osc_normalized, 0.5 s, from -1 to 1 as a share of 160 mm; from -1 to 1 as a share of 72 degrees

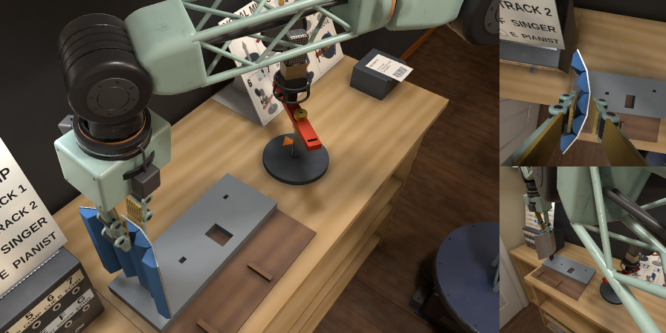R 944 643 1078, 14 -3 -99, -36 -93 -2, 22. Base. Camera 639 995 1711, 19 -64 -75, -96 -29 0

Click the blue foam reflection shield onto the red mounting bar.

[0.001, 0.001, 0.085, 0.000, 0.000, 0.000, 0.99, 0.000, 0.000, 0.000]
